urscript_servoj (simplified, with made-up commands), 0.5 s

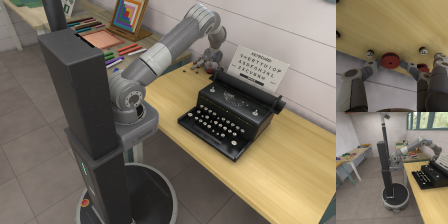R joints 6 57 27 71 -34 47 -110, 800 156 25, 25 17 -95, -49 87 3, 48, tips 0 -41 176, 30 113 166, 0 30 178, -30 111 167. Torso joints 683. Base. Camera -283 -576 784, 52 53 -67, 74 -67 5
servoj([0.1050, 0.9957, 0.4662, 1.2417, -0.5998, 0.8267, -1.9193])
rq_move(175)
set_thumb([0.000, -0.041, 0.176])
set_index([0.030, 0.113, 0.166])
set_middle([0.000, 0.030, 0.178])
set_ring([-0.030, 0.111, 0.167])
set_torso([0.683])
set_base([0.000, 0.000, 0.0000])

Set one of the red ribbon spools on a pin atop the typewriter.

servoj([0.1338, 0.8684, 0.5016, 1.2559, -0.5877, 0.9630, -1.9791])
rq_move(200)
set_thumb([0.000, -0.037, 0.176])
set_index([0.030, 0.116, 0.164])
set_middle([0.000, 0.027, 0.177])
set_base([0.000, 0.000, -0.0003])
